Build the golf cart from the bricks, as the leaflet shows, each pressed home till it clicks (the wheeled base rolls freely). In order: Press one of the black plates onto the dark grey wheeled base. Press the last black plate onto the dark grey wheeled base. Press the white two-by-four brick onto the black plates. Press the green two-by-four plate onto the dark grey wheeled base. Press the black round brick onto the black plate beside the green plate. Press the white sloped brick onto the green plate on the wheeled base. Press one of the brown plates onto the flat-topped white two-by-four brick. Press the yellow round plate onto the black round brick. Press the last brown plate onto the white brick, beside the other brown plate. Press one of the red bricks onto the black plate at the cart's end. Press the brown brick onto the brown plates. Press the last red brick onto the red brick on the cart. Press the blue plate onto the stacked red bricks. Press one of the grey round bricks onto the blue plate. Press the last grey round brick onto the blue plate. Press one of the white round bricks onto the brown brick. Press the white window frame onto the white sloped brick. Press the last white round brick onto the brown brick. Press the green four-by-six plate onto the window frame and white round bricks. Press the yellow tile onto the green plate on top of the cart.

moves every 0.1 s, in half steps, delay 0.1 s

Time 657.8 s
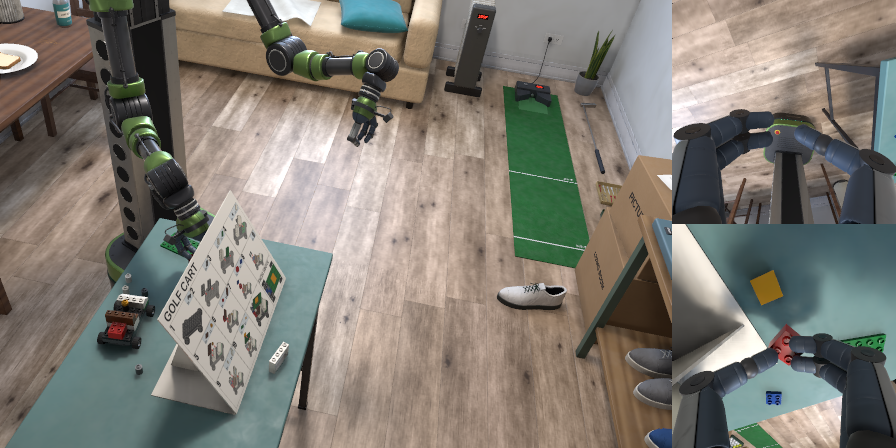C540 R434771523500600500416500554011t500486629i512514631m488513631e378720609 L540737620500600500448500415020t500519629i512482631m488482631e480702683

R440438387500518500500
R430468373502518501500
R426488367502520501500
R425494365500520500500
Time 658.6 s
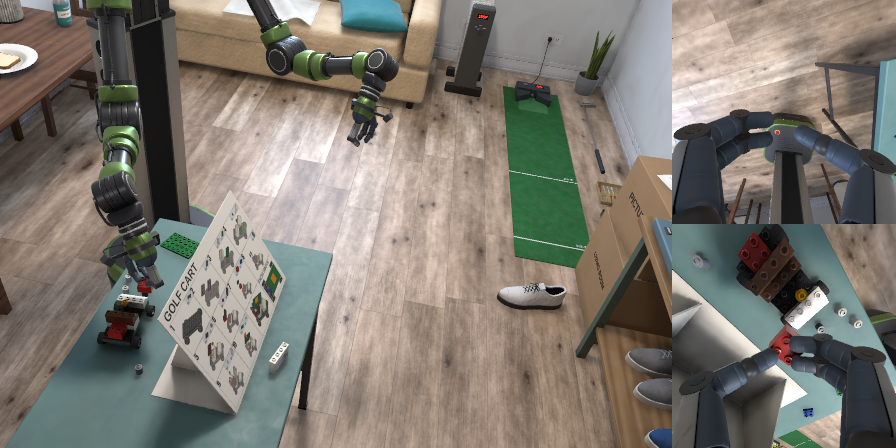C540 R412758482501600501430500572011t500486629i512514631m488513631e380709579 L540736620500600500448500415020t500519629i512482631m488482631e480702683

R449512410497510501500
R464518437
R480518467498504499500
R492512486
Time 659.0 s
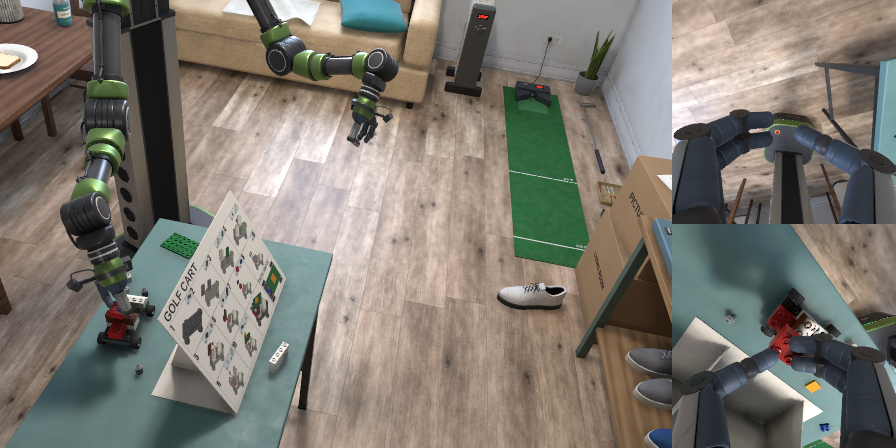C540 R402760465501600501435500576011t500486629i512514631m488513631e378699564 L540737619500600500448500415020t500519629i512482631m488482631e480702683

R498508499
R499504502
hold
hold
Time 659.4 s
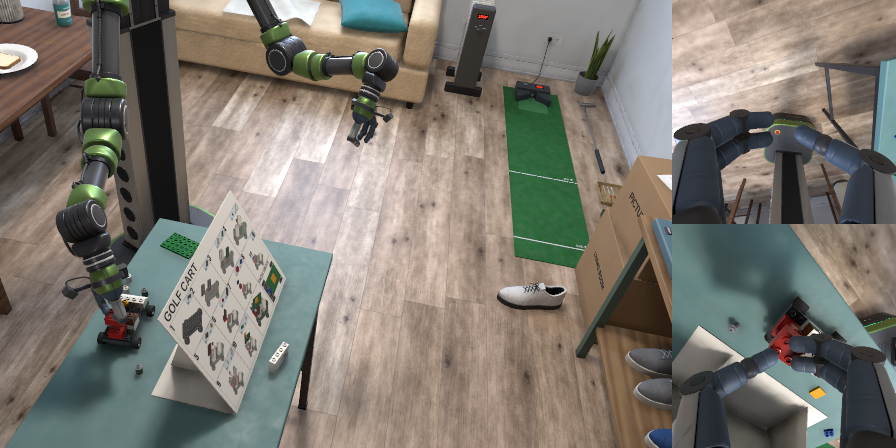C540 R401762463501600501436500577011t500486629i512514631m488513631e377698562 L540737620500600500448500415020t500519629i512482631m488482631e480702683

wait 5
R500496504
hold
hold
hold
R499498504495500496500
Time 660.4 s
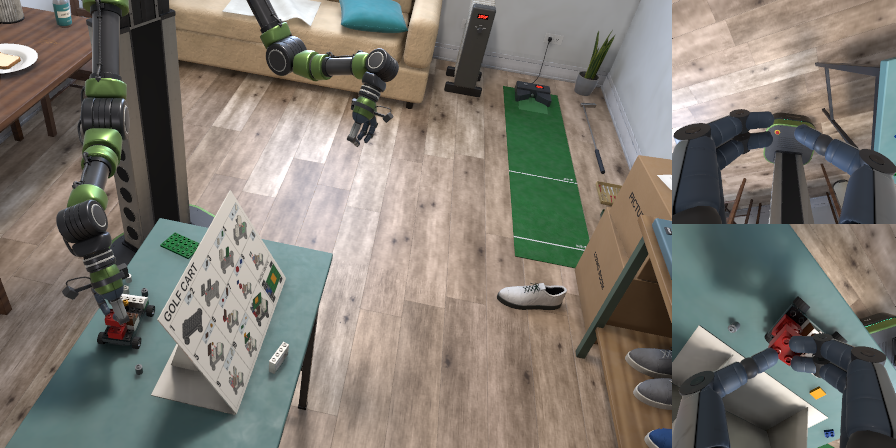C540 R402762463501600500436500577011t500486629i512514631m488513631e378698562 L540737620500600500448500415020t500519629i512482631m488482631e480702683

R499500504489500494500
R499506504
R499510504
R499514504t500506496i500496498
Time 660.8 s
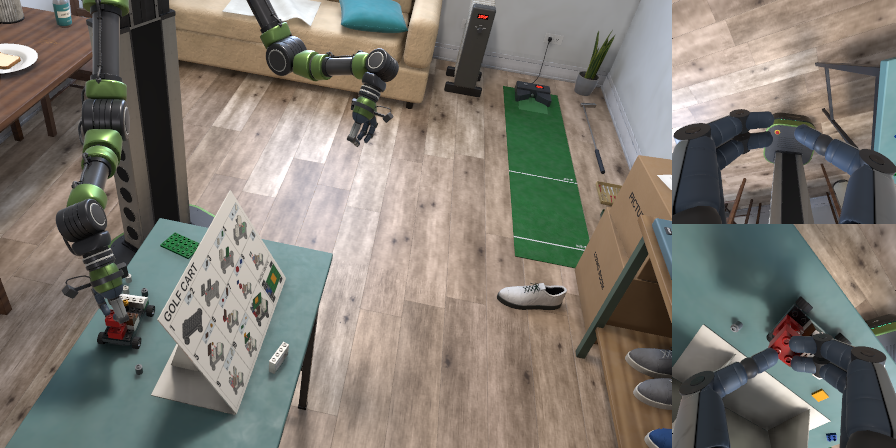C540 R402763463503600496436505577011t500486629i512514631m488513631e377700564 L540736620500600500448500415020t500519629i512482631m488482631e480702683

R500518504
R500516504
R500514504
R499510504
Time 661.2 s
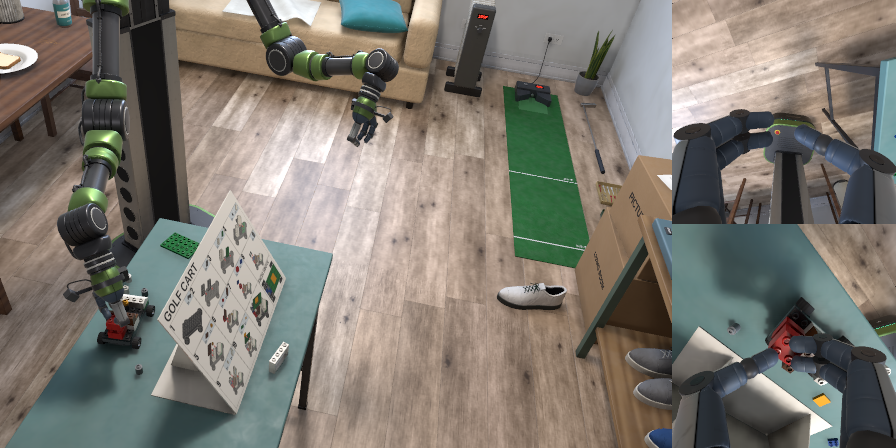C540 R402766463504600496436505577011t500486629i512514631m488514631e377700564 L540737619500600500448500415020t500519629i512482631m488482631e480702683

R499506504
hold
R499500502
hold
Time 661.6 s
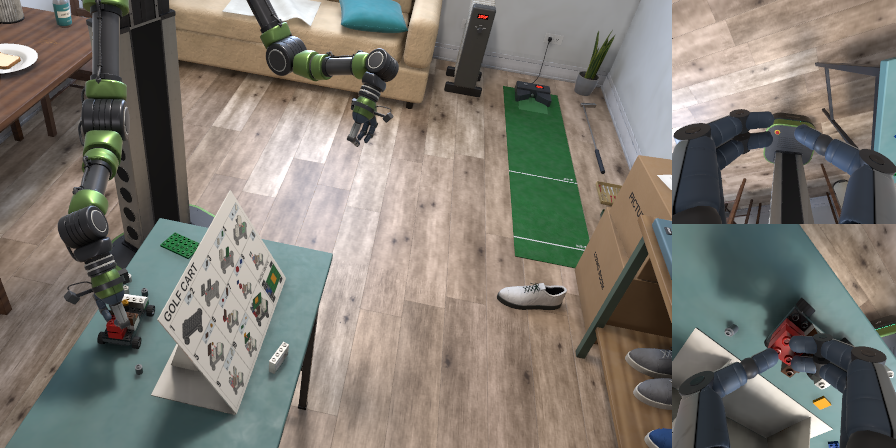C540 R402768464504600496436505577011t500486629i512514631m488514631e377700564 L540736620500600500448500415020t500519629i512482631m488482631e480702683

hold
hold
R500504504t500511494i500492497m500492496
R500510506t500517488i500487493m500487492
R499514508t500519485i500485491m500484491
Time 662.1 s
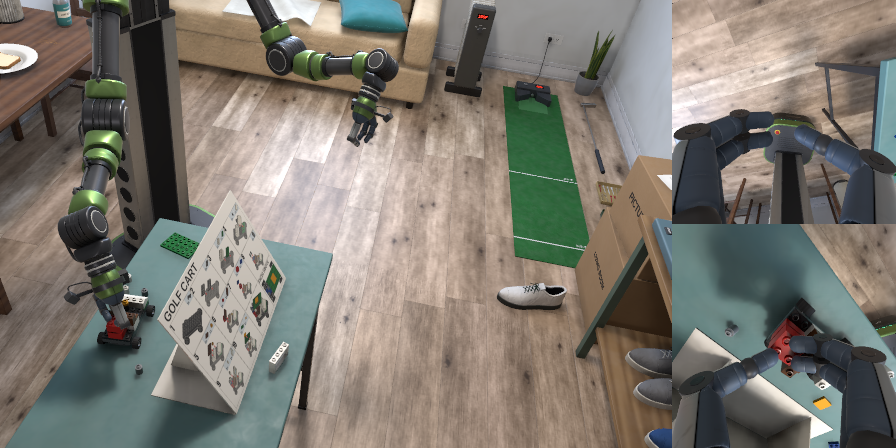C540 R402768463504600496436505577011t500486629i512514631m488514631e377700564 L540737620500600500448500415020t500519629i512482631m488482631e480702683

R499518508
R497520507i500485492
R497520507
Rt500520485m500485492
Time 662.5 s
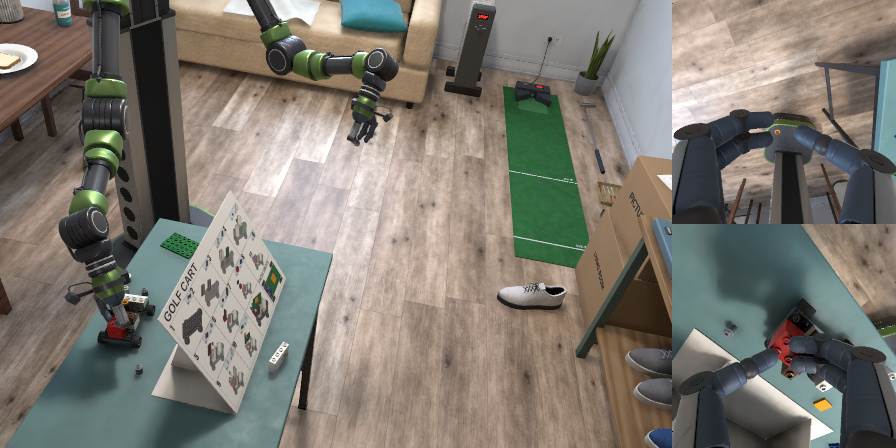C540 R402768464504600495436506577011t500485629i512513630m488513630e377699564 L540736620500600500448500415020t500519629i512482631m488482631e480702683

hold
hold
hold
hold
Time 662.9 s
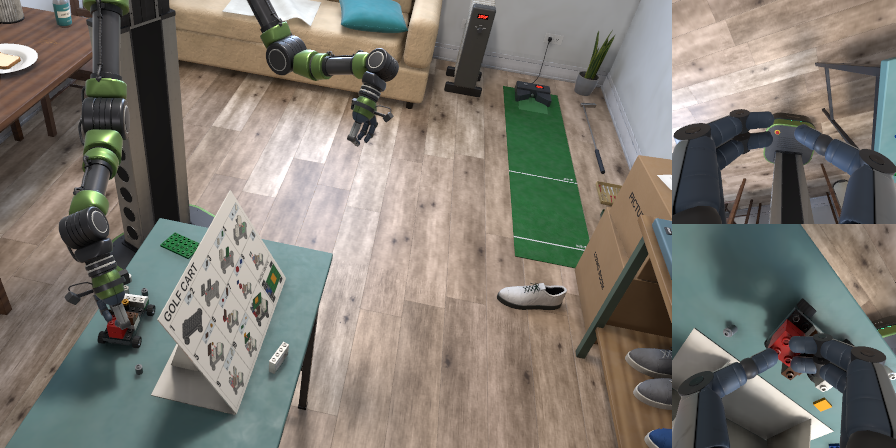C540 R402769464504600495436506577011t500485629i512513630m488513630e377699564 L540737620500600500448500415020t500519629i512482631m488482631e480702683

R496522509499500497500
R496524509497500497500
hold
R496524509498500499500
hold
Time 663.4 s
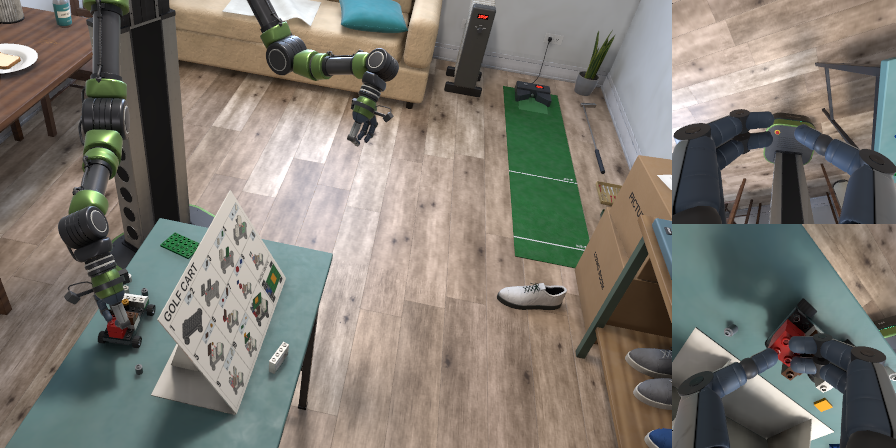C540 R402769464505600494436507577011t500485629i512513630m488513630e376700565 L540736620500600500448500415020t500519629i512482631m488482631e480702683

hold
hold
R499512504t500511494i500492497m500492497
R499502502t500500501i500499500m500499500
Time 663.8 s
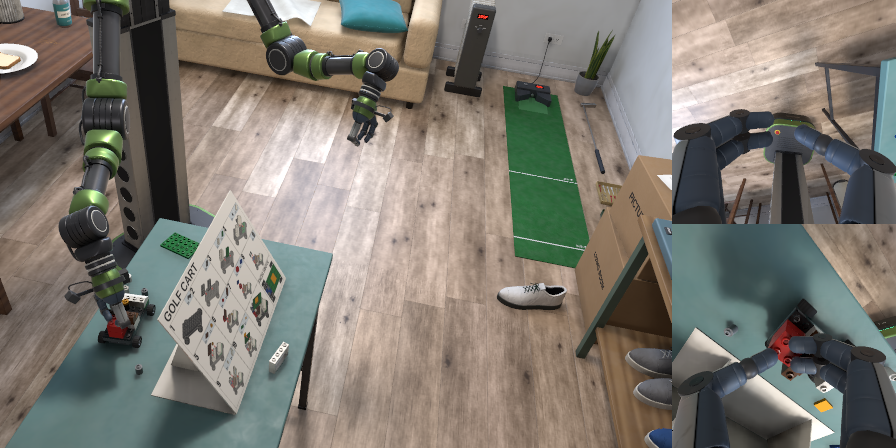C540 R402769464505600494436508577011t500485629i512513630m488513629e376700565 L540737620500600500448500415020t500519629i512482631m488482631e480702683

R498496499t500499500i500501500m500501500
R500494500
R499492502
R499488504
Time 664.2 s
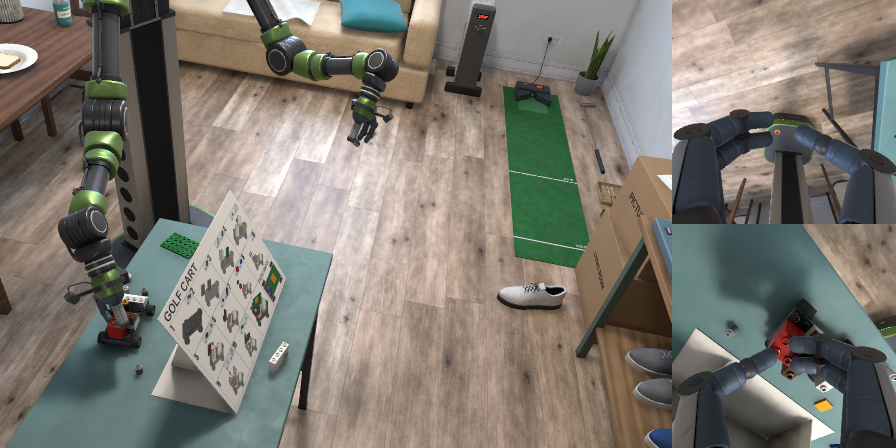C540 R402769464505600494436507577012t500485629i512513630m488513629e376701565 L540737619500600500448500415020t500519629i512482631m488482631e480702683

R499478504i500501500
R499468504m500501501
R499460502i500502500m500502501
R499456502t500499501
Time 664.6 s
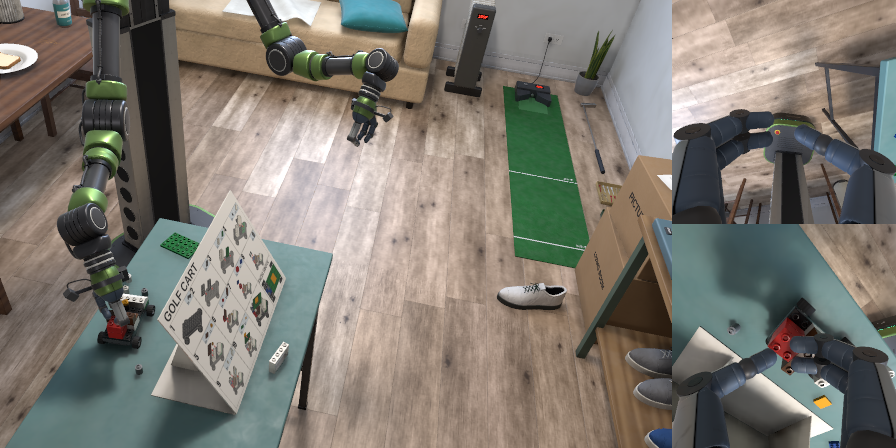C540 R402766464505600494436508577013t500484629i512514630m488514629e376701566 L540736620500600500448500415020t500519629i512482631m488482631e480702683

R499468502
hold
hold
hold
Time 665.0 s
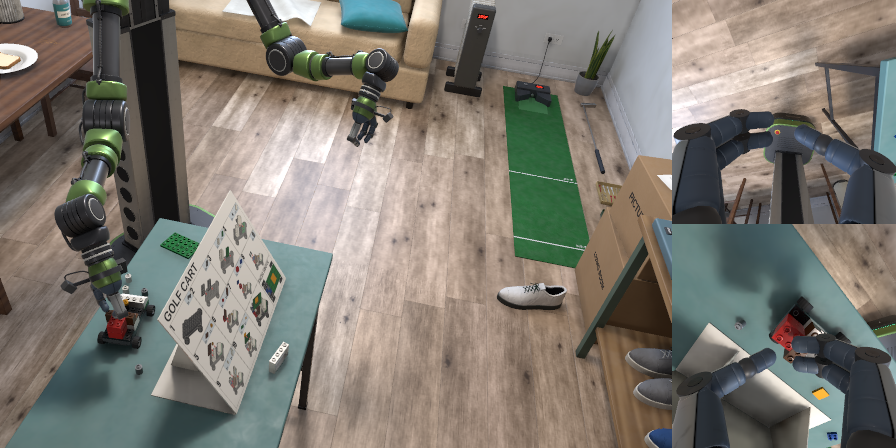C540 R402760464505600494436508577015t500483630i512516630m488515630e376702567 L540736620500600500448500415020t500519629i512482631m488482631e480702683

R503514499507498505500t500504500i500496501m500496501
R503530497511498511500t500505500
R503532499511498511500i500495500m500495500
R502524501t500503499i500498499m500498499
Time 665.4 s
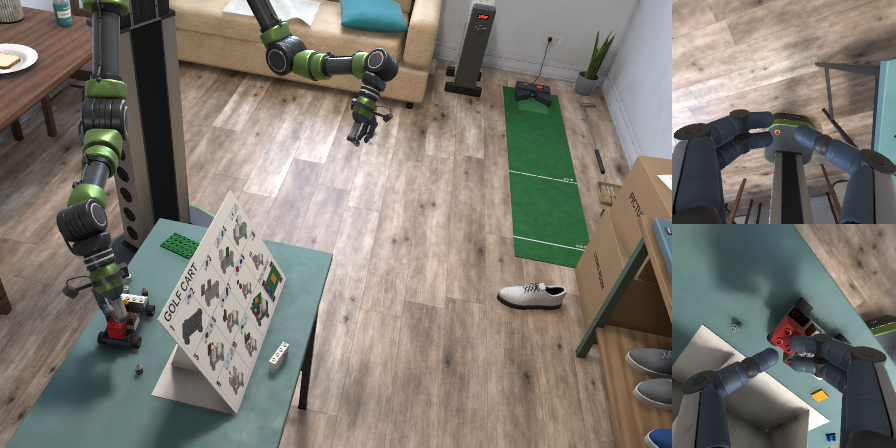C540 R402764463501600498436502576009t500487630i512513631m488513631e377699564 L540736620500600500448500415020t500519629i512482631m488482631e480702683

R501514503t500506496i500495497m500495497
R500508504t500501500i500499500m500499500
R499506504t500499501
R499506504
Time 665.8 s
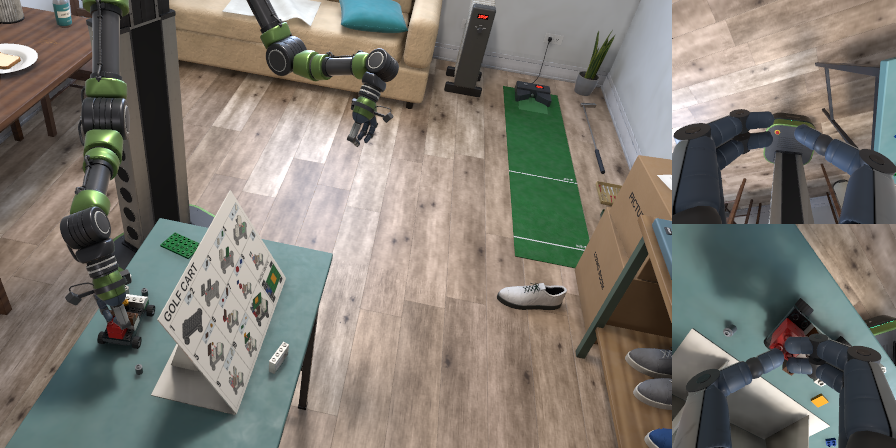C540 R402767463500600500435500576002t500491628i512510630m488509630e378697562 L540736620500600500448500415020t500519629i512482631m488482631e480702683

R499508504
R500510504
R500512506
R499514508
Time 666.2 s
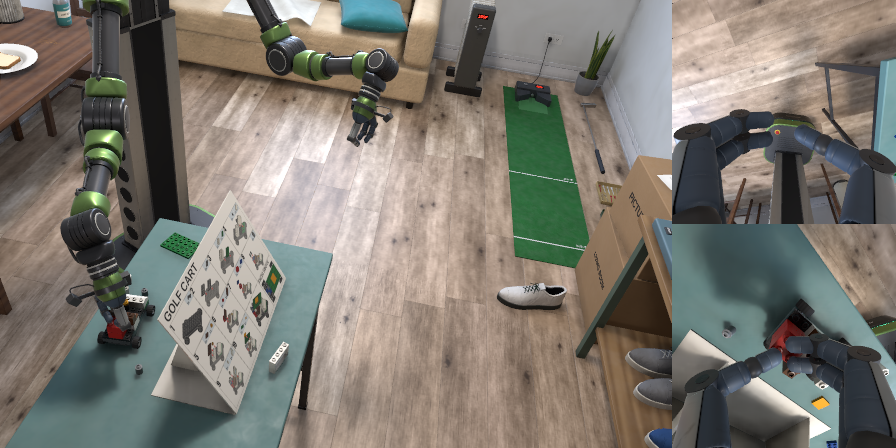C540 R402768463500600499435500576004t500489629i512510630m488510630e378697561 L540736620500600500448500415020t500519629i512482631m488482631e480702683

hold
R497514507m500501501
Rt500498502
hold
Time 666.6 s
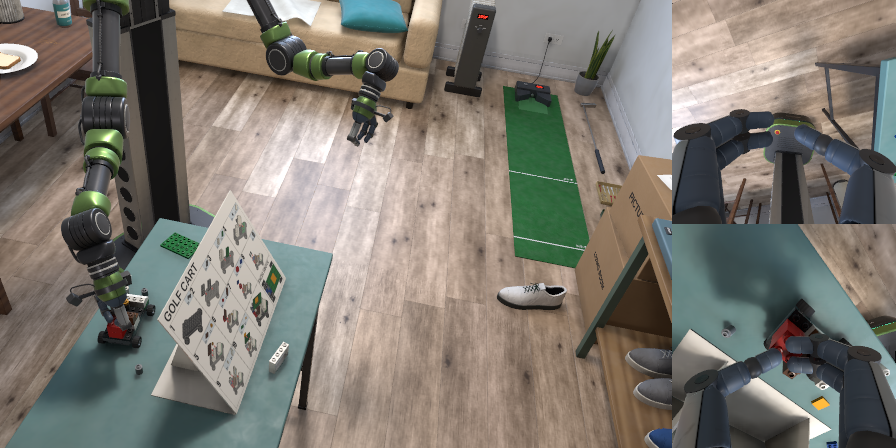C540 R402768463500600499435501576004t500489628i512510630m488510630e378697561 L540736620500600500448500415020t500519629i512482631m488482631e480702683

hold
Rt500498503
Ri500500501
R498510506t500495503i500503501m500503501
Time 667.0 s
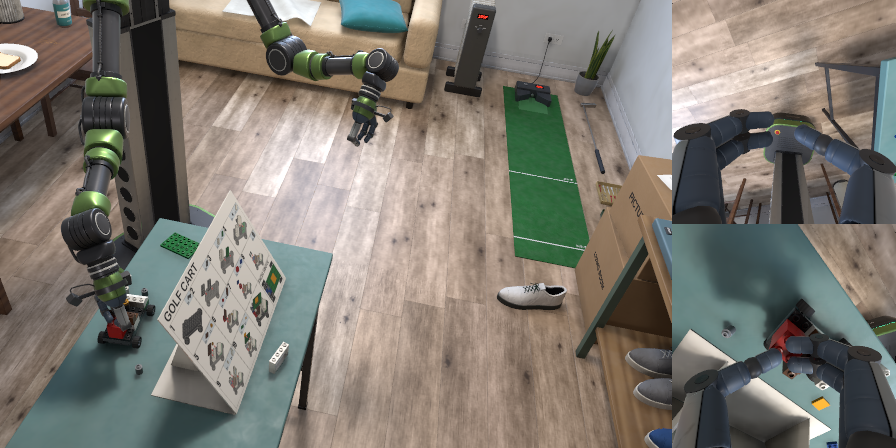C540 R402768463500600499435501576004t500489628i512510630m488510630e378697561 L540736620500600500448500415020t500519629i512482631m488482631e480702683

R499502504
R499496502t500494503m500504501
R499490502t500494503m500503501
R501480503t500495503i500499500m500501500
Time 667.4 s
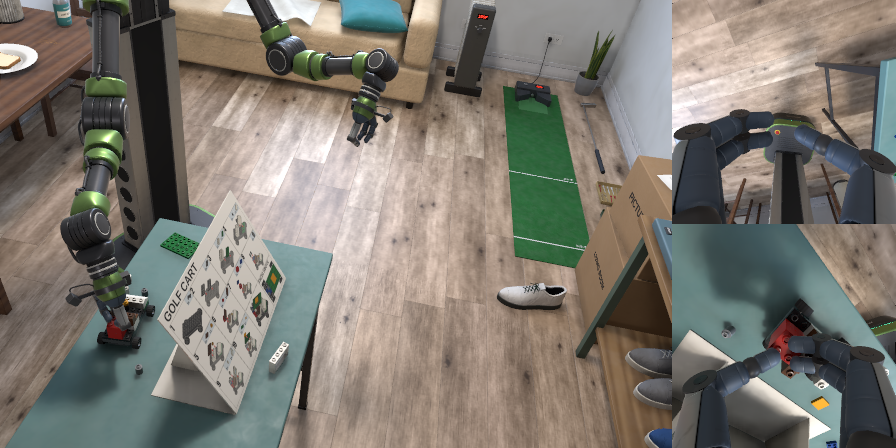C540 R402768463500600499435500576009t500487629i512513631m488513631e378697561 L540737620500600500448500415020t500519629i512482631m488482631e480702683

R500470504i500499500m500499500
R499462502t500501500
R499464504t500503498
R499472504
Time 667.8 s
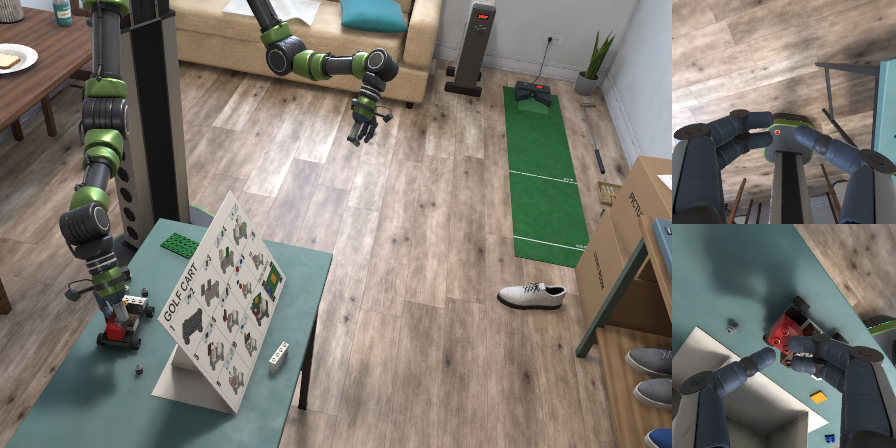C540 R402763463500600500435500576012t500484631i512512631m488513631e378698562 L540736620500600500448500415020t500519629i512482631m488482631e480702683

hold
hold
R499496502
hold
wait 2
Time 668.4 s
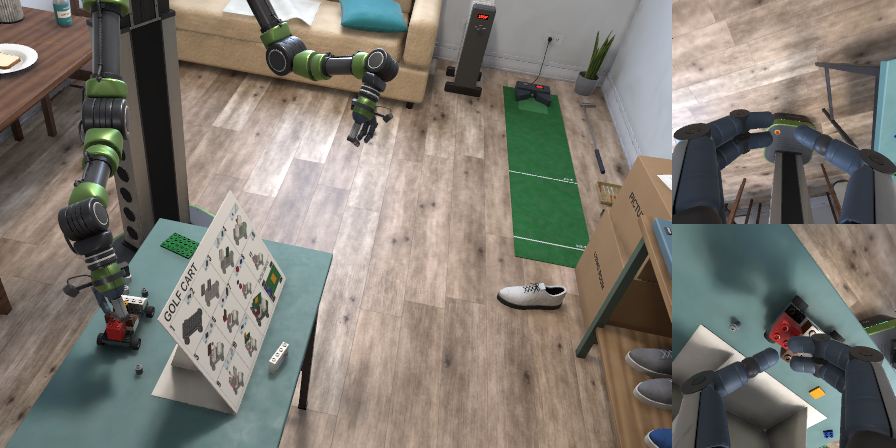C540 R402761463500600500435500576009t500486630i512512631m488513631e378698562 L540736620500600500448500415020t500519629i512482631m488482631e480702683

R501512498
R500526494t500503498i500498499m500498499
R500530494t500502500i500498500m500498500
R499522497t500504498i500497498m500497498
R497514501t500506496i500495497m500495497
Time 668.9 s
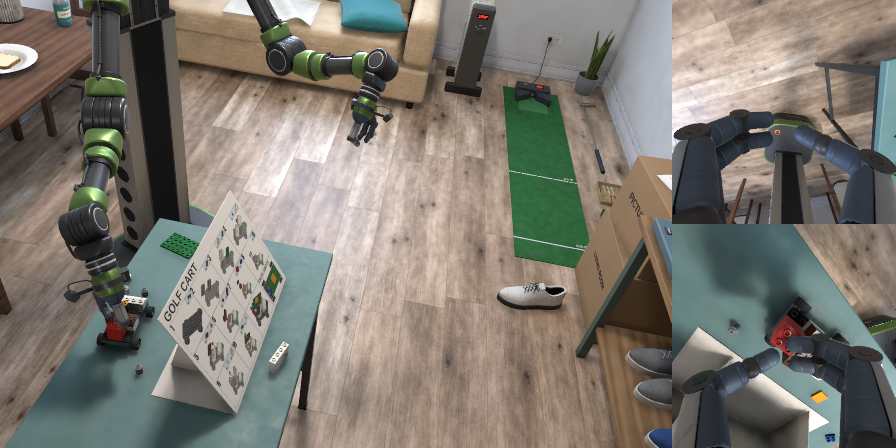C540 R402764462500600500435500576007t500487629i512511631m488512631e378696561 L540736620500600500448500415020t500519629i512482631m488482631e480702683

R499508504t500500501i500500501m500499500
R499506504t500498502i500501501m500501501
R499506504m500502502
R500510504
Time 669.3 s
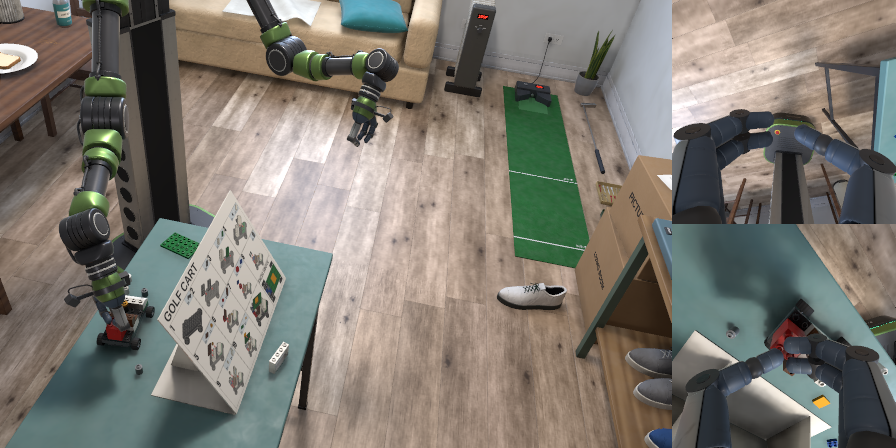C540 R402767462500600500435500576002t500490629i512509630m488509630e378696560 L540736620500600500448500415020t500519629i512482631m488482631e480702683

R500512506
R499514508
R498520510
hold
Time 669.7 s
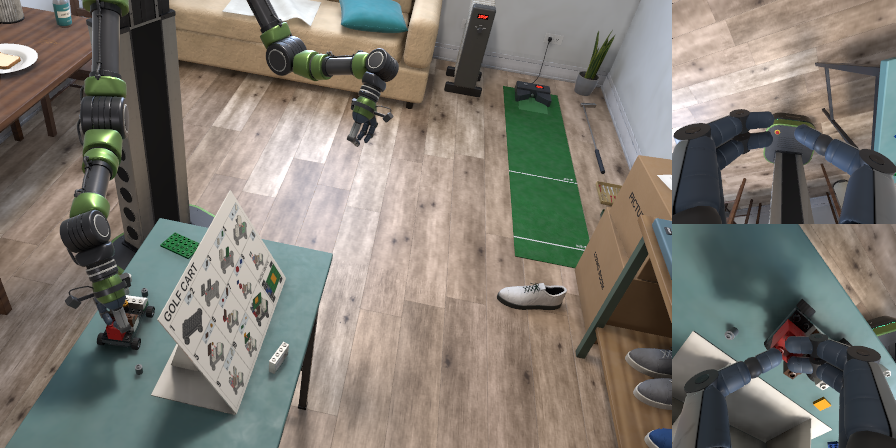C540 R402768462500600499435501576003t500489628i512510630m488510630e378696560 L540736620500600500448500415020t500519629i512482631m488482631e480702683

Rt500498502i500501501
R497518507m500501501
Rt500497503
Rm500501502
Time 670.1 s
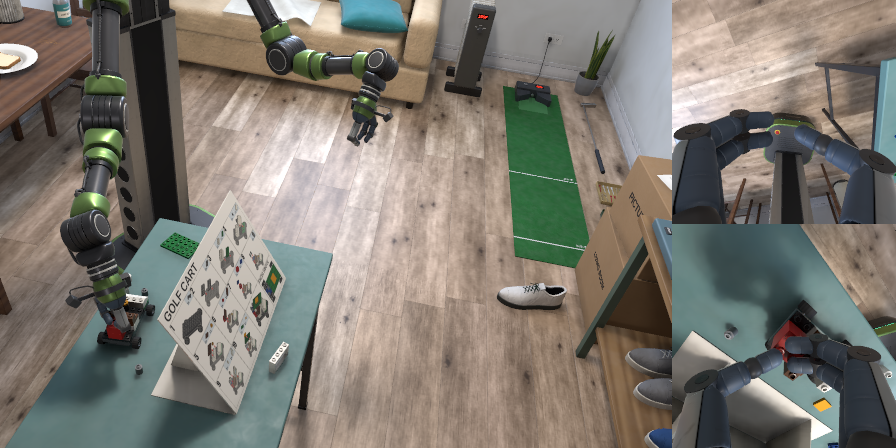C540 R402768462500600499435501576003t500490628i512510630m488510630e378696560 L540736620500600500448500415020t500519629i512482631m488482631e480702683

Rt500497504i500502502
hold
Rt500497503m500503504
R498516506502500501500m500503505
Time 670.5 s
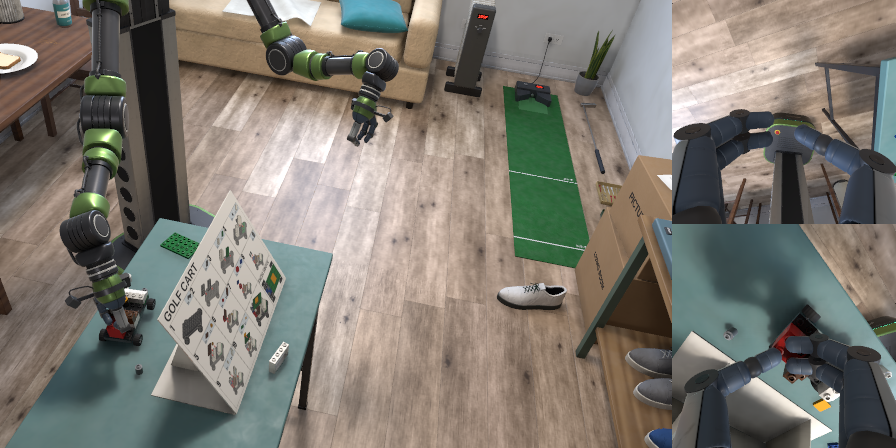C540 R402769462500600499435501576003t500489629i512510631m488509628e378695560 L540736620500600500448500415020t500519629i512482631m488482631e480702683

Rm500504505
Rt500499501
R499514508t500497501i500503501m500507506
R500506504t500497500i500504501m500508506
